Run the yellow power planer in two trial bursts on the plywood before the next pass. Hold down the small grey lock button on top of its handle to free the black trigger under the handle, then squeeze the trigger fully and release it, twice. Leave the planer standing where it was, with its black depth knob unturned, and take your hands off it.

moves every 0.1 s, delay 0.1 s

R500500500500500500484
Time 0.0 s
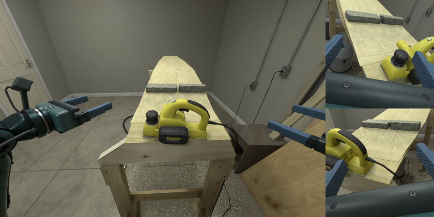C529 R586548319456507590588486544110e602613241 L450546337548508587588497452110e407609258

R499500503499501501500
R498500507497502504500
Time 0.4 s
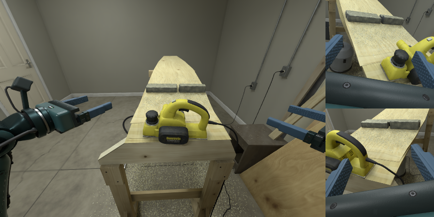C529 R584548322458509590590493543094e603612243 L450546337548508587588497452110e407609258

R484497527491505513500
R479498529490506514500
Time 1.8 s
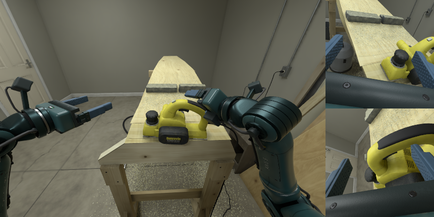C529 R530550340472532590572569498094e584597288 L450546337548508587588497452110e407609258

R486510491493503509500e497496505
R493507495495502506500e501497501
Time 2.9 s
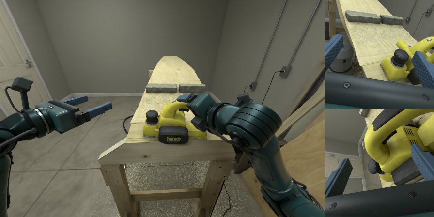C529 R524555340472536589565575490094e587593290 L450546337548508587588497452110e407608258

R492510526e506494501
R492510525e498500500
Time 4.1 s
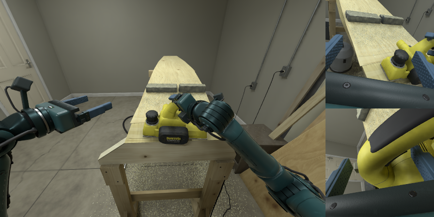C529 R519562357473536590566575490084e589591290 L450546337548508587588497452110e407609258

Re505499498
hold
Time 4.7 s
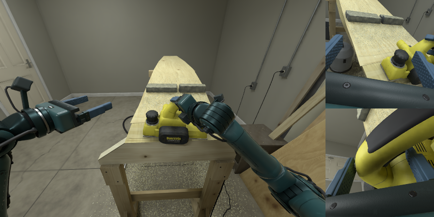C529 R519561357474535590566575490077e588590291 L450546337548508587588497452110e407609258

hold
R500498500
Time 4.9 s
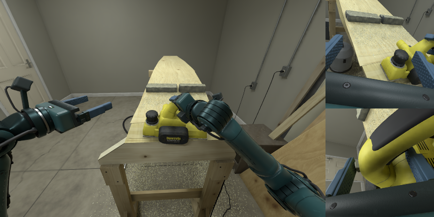C529 R518561357474536589565575489075e588590292 L450546337548508587588497452110e407608258

R500498500501500500460
R502499500501500499460
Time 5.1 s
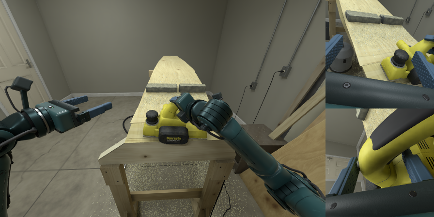C529 R518561357473536589565575489059e587590292 L450546337548508587588497452110e407608258

R504502501500500499490
R505502502500500498490
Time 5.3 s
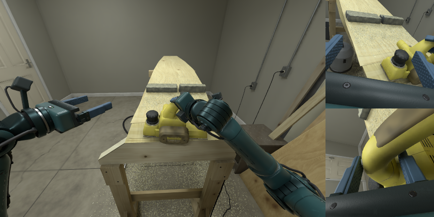C529 R517560357472535590564576490051e588591292 L450546337548508587588497452110e407609259

R505502502500501497490
R505502502500501497490
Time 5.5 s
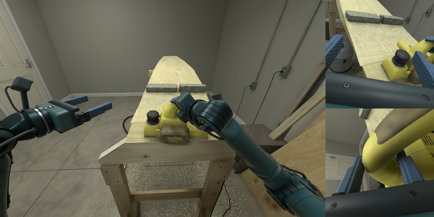C529 R517560357472535589564576490050e588591292 L450546337548508587588497452110e407609259

R505502502500501497490
hold
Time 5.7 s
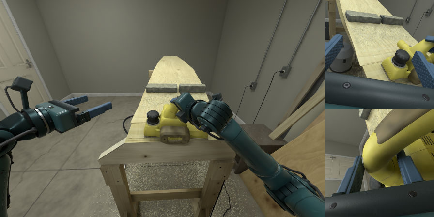C529 R517560357472535590563577490050e588591292 L450546337548508587588497452110e407609259

hold
R507504502500500496526
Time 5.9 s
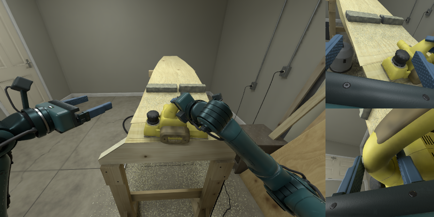C529 R517560357472534590563577490050e587591292 L451546337548508587588497452110e407609259

R509507502
R510508502
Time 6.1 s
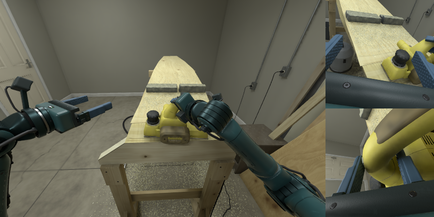C529 R518561357472535590564576490060e589591291 L451546337548508587588497452110e407609259

R508507502499501498500
R505505501
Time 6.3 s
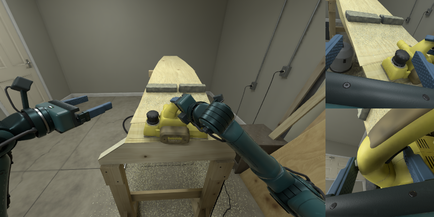C529 R519562357473535590565575491076e590592290 L450546337548508587588497452110e407608258

hold
hold
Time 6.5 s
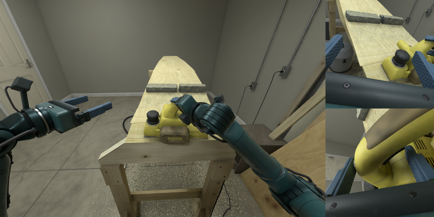C529 R520563357473535590565575491077e590592290 L450546337548508587588497452110e407609259

hold
R500499501499501499460
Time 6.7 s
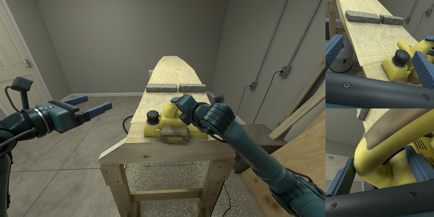C529 R520563357473535590565575491077e590592290 L450546337548508587588497452110e407609258

R497496501499501499460
R498497500499501500460
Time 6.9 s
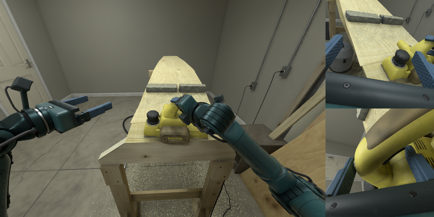C529 R519562357473535590566575490068e589591291 L450546337548508587588497452110e407609258

R501500500500501500460
R503503500500501499490
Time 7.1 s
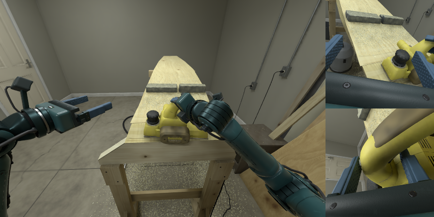C529 R518560357473535590565576490054e588591291 L451546337548508587588497452110e407609258

R505503501499500498490
R505503501499500497490
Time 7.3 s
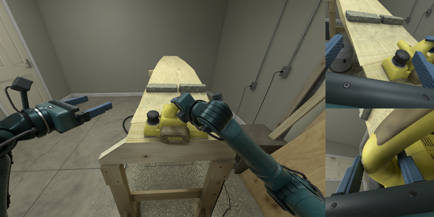C529 R518560357473534590564576490052e588591291 L451546337548508587588497452110e407609259

R505503501499501497490
hold
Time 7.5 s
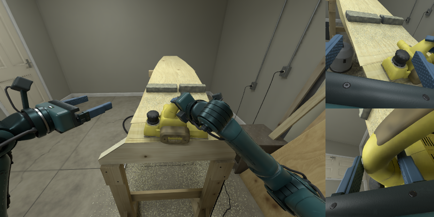C529 R518560357472534590564577490051e588591291 L451546337548508587588497452110e407609259

hold
hold
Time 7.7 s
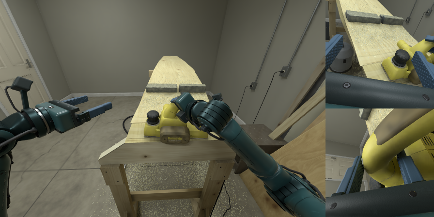C529 R518560357472534590563577490051e588591291 L451546337548508587588497452110e407609258

hold
R507503501500500496540
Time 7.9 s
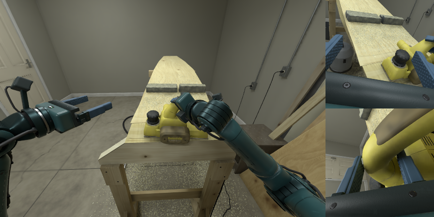C529 R518560357472534590563577490051e588591291 L451546337548508587588497452110e407609259

R508503501500500496540
R508502501499501497540
